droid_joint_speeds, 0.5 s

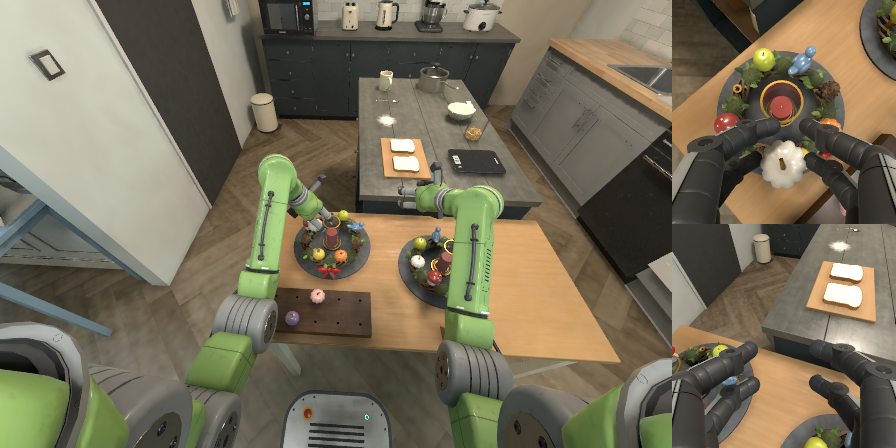R joints 10 -21 78 61 49 -82 86, 657 -194 1087, 77 28 -58, 34 -94 0, 45, tips 18 -30 146, 18 31 146, -18 32 147, -18 -31 146. L joints -6 3 55 65 63 -130 104, 599 79 1017, 29 -29 -91, -70 -71 1, 15, tips 18 20 144, 18 -11 143, -18 -28 147, -18 27 147. Torso joints 751. Base. Head 3 50. Camera 110 4 1593, 63 3 -77, 5 -100 0

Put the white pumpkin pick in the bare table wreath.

[0.00, -0.01, 0.00, 0.00, 0.00, 0.00, 0.00, 0.64, 0.000, 0.000, 0.000, 0.000, 0.000, 0.000, 0.000, 0.000, 0.000, 0.000, 0.000, 0.000, -0.06, 0.84, -0.59, -0.63, -0.64, 0.73, 0.07, 0.88, 0.000, 0.000, 0.000, 0.000, 0.000, 0.000, 0.000, 0.000, 0.000, 0.000, 0.000, 0.000, 0.000, 0.000, 0.000, 0.000, 0.00, 0.00]
